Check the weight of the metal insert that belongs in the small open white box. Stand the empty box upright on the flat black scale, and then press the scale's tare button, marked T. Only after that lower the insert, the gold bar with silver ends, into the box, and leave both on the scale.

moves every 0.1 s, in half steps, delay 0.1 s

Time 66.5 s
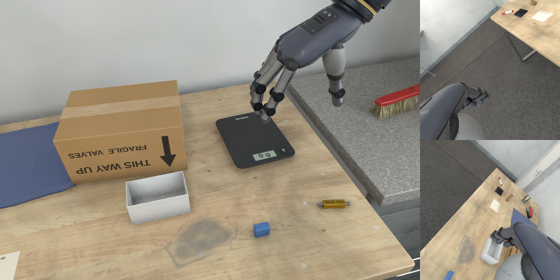C540 R533571349500600500402500478096t515488623i521606624m504606625r487607622l472604602e624545394 L542587253500600500597500522096t515512623i521394624m504394625r487393622l472396602e570546178

hold
R491504503500506500500
R477514508500516500500
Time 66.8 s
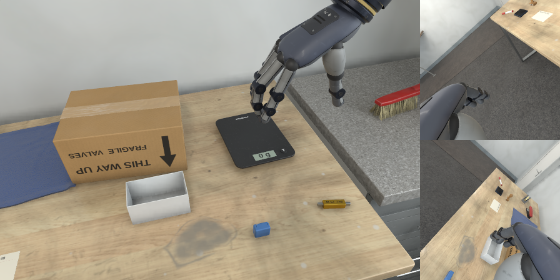C540 R533572350500600500402500480096t515488623i521606624m504606625r487607622l472604602e623545394 L542586253500600500597500522096t515512623i521394624m504394625r487393622l472396602e570546178

R463524511500524500500
R453528515500530500500
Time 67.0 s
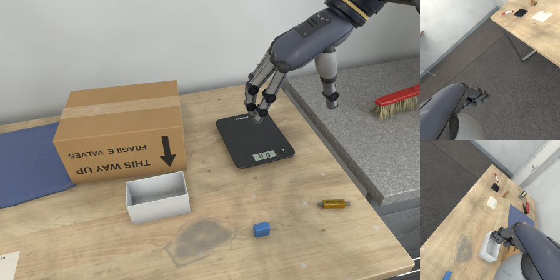C540 R530573351500600500401500486096t515488623i521606624m504606625r487607622l472604602e622545394 L542586253500600500597500522096t515512623i521394624m504394625r487393622l472396602e570546178

R448532518500534500500
R448534518500536500500
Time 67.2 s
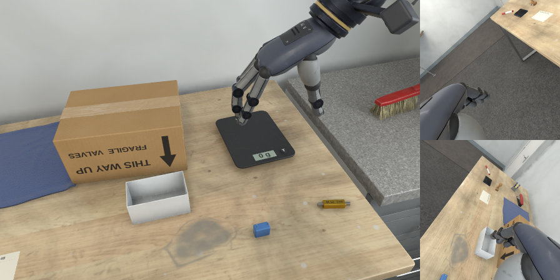C540 R523577353500600500400500501096t515488623i521606624m504606625r487607622l472604602e615547394 L542587253500600500597500522096t515512623i521394624m504394625r487393622l472396602e570546178

R446534519501536501500
R446534519501536501500
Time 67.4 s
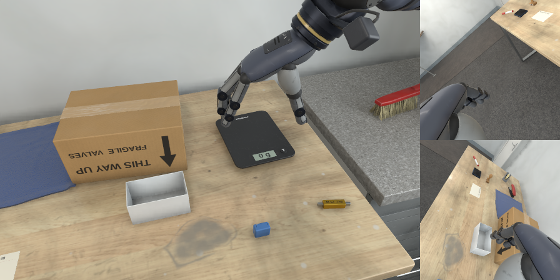C540 R519580354500600499401500511096t515488623i521606624m504606625r487607622l472604602e612549394 L542587253500600500597500522096t515512623i521394624m504394625r487393622l472396602e570546178

R445534518500536500500
R445534518500536500500
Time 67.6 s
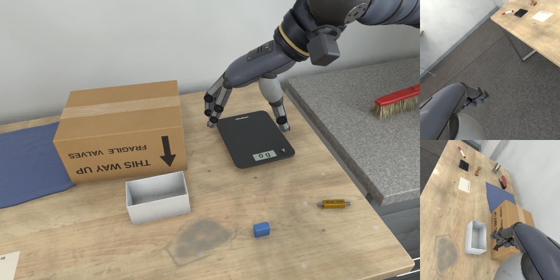C540 R513584357500600499403500524096t515488623i521606624m504606625r487607622l472604602e605554393 L542587253500600500597500522096t515512623i521394624m504394625r487393622l472396602e570546178

R445536518503536500500
R446538519503536500500
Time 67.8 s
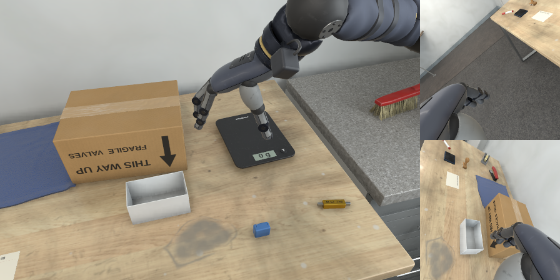C540 R506589359500600499409500540096t515488623i521606624m504606625r487607622l472604602e594565390 L542587253500600500597500522096t515512623i521394624m504394625r487393622l472396602e570546178

R445538518501536501500
R445538518501536501500
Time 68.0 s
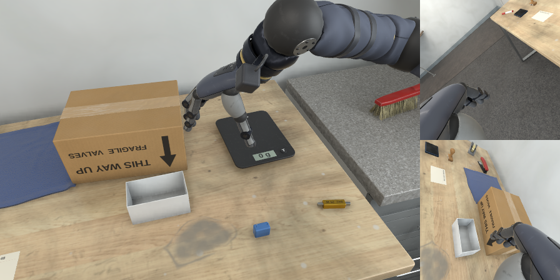C540 R501592361500600499413500549096t515488623i521606624m504606625r487607622l472604602e590569389 L542587253500600500597500522096t515512623i521394624m504394625r487393622l472396602e570546178

R445540518501536501500
R445544518501538499500
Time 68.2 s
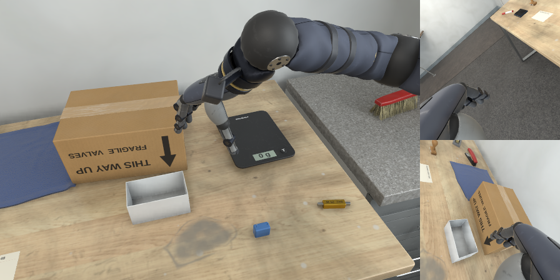C540 R494597364500600499423500564096t515488623i521606624m504606625r487607622l472604602e581576383 L542587253500600500597500522096t515512623i521394624m504394625r487393622l472396602e570546178

R445544518501538499500
R445544518501536501500
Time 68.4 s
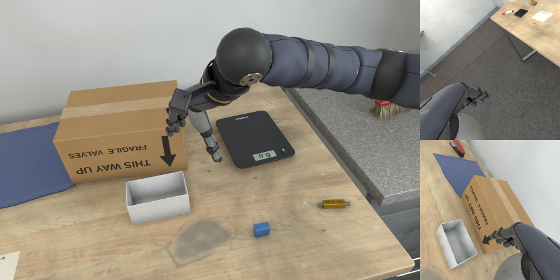C540 R488602366501600499433501574096t515488623i521606624m504606625r487607622l472604602e575580378 L542587253500600500597500522096t515512623i521394624m504394625r487393622l472396602e570546178

R446546519501536501500
R446546519501536501500
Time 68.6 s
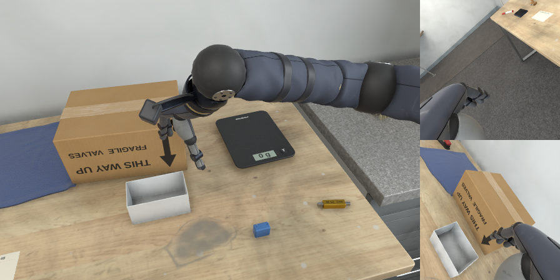C540 R482607368500600499444501583096t515488623i521606624m504606625r487607622l472604602e569583373 L542587253500600500597500522096t515512623i521394624m504394625r487393622l472396602e570546178

R443544519501536501500
R443544519501536501500
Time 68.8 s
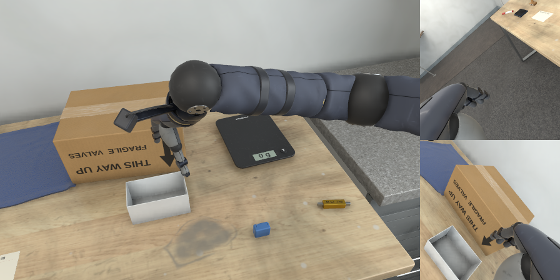C540 R476612370500600499455501589096t515488623i521606624m504606625r487607622l472604602e564584366 L542587253500600500597500522096t515512623i521394624m504394625r487393622l472396602e570546178

R448542518501534501500
R453540515501530501500
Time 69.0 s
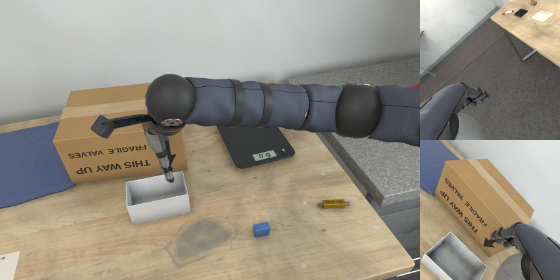C540 R470617372500600499467501594096t515488623i521606624m504606625r487607622l472604602e558584359 L542587253500600500597500522096t515512623i521394624m504394625r487393622l472396602e570546178

R466540511501522501500
R482542507501512501500
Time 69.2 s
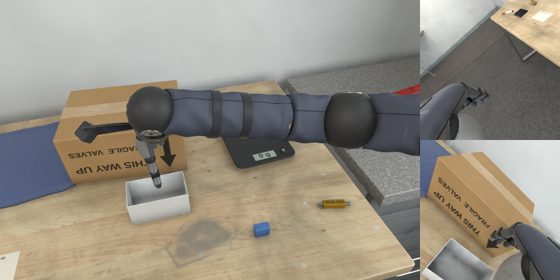C540 R466622373500600499476501597096t515488623i521606624m504606625r487607622l472604602e553583352 L542587253500600500597500522096t515512623i521394624m504394625r487393622l472396602e570546178

R493532504
hold
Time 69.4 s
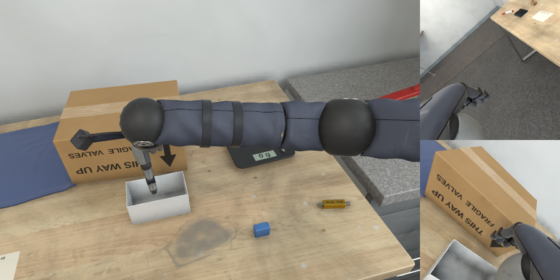C540 R465625373500600500478500597096t515488623i521606624m504606625r487607622l472604602e552583351 L542587253500600500597500522096t515512623i521394624m504394625r487393622l472396602e570546178

R500502500
hold
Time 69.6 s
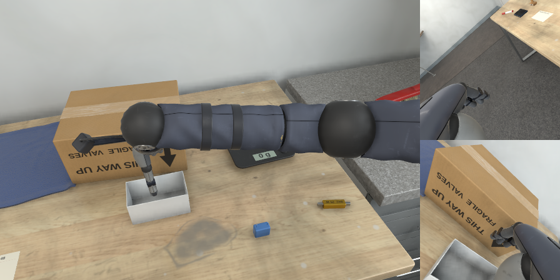C540 R465626374500600500478500597096t515488623i521606624m504606625r487607622l472604602e552584350 L542587253500600500597500522096t515512623i521394624m504394625r487393622l472396602e570546178

hold
R501510499
R504528499
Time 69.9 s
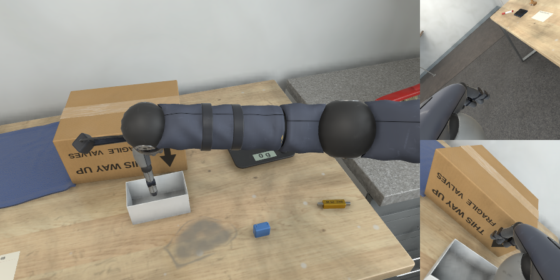C540 R465626373500600500478500597096t515488623i521606624m504606625r487607622l472604602e553584351 L542587253500600500597500522096t515512623i521394624m504394625r487393622l472396602e570546178

R504544499500502500500
R504552499e503512497
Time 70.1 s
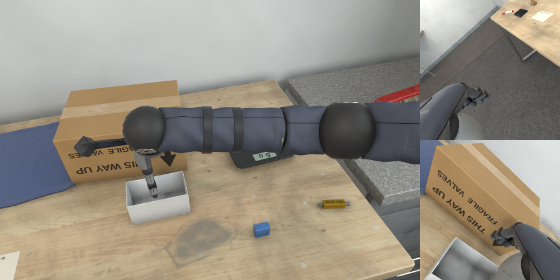C540 R466630373500600500478500597096t515488623i521606624m504606625r487607622l472604602e553586350 L542587253500600500597500522096t515512623i521394624m504394625r487393622l472396602e570546178

R501550499e501510496
R501544501
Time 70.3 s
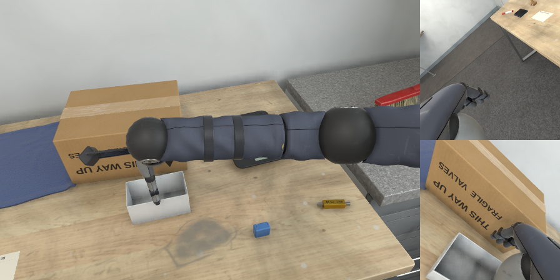C540 R466634373500600500478500598096t515488623i521606624m504606625r487607622l472604602e553587350 L542587253500600500597500522096t515512623i521394624m504394625r487393622l472396602e570546178

R501538499
R500530500
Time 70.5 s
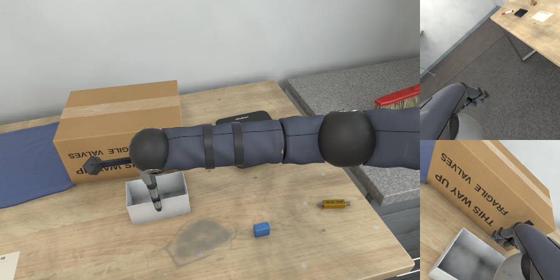C540 R466640373500600500478500598096t515488623i521606624m504606625r487607622l472604602e553589349 L542587253500600500597500522096t515512623i521394624m504394625r487393622l472396602e570546178

R500518500
hold
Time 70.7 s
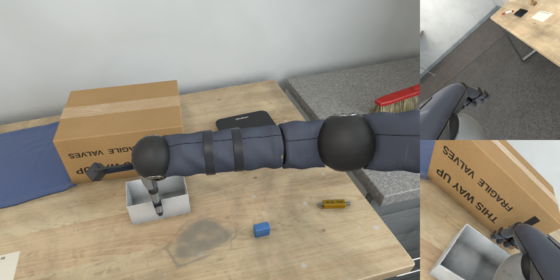C540 R466643373500600500479500598096t515488623i521606624m504606625r487607622l472604602e553589348 L542587253500600500597500522096t515512623i521394624m504394625r487393622l472396602e570546178

hold
Rt500501500i500499500m500499500r500499500
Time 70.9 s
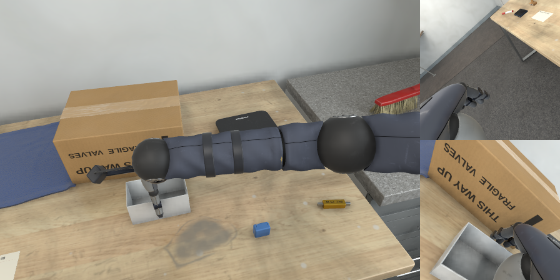C540 R466644373500600500478500598096t515488623i521606624m504606625r487607622l472604602e553590348 L542587253500600500597500522096t515512623i521394624m504394625r487393622l472396602e570546178

R501500501t500505501i500495501m500495500r500495500l500497502
Ri500494501
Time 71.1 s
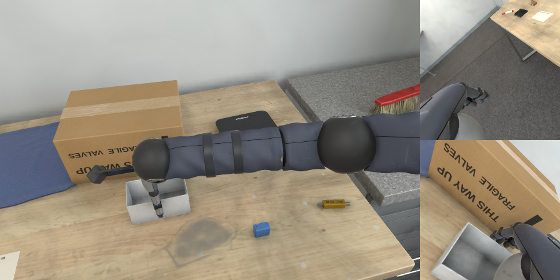C540 R466644373500600500478500598096t515489623i521604625m504606625r488606622l472604602e553590348 L542587253500600500597500522096t515512623i521394624m504394625r487393622l472396602e570546178

Rt500508501i500493501m500495500r500495500l500497502
Rt500507500i500494500m500495500r500495500l500496502
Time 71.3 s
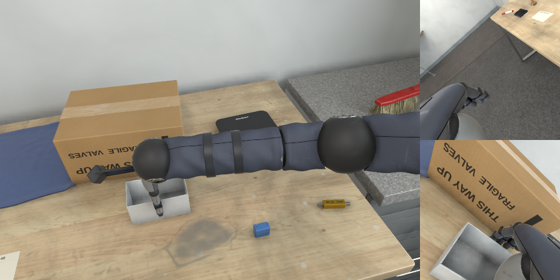C540 R466644373500600500478500598091t515494624i521599625m504601625r488601622l472601604e553590348 L542587253500600500597500522096t515512623i521394624m504394625r487393622l472396602e570546178

Rt500506500i500495500m500495500r500495500
Rt500505500i500496500m500495500r500495500l500497501
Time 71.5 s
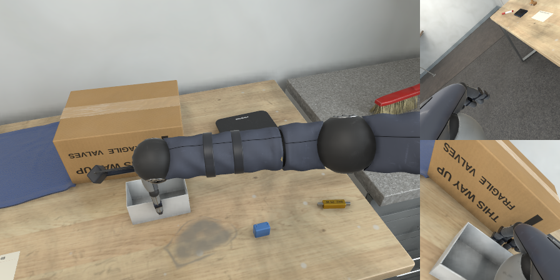C540 R466644373500600500478500598082t515499624i521595625m504598625r488598622l472599605e553590348 L542587253500600500597500522096t515512623i521394624m504394625r487393622l472396602e570546178

Rt500506500i500495500m500495500r500495500
Rt500506500m500495500r500495500l501500500
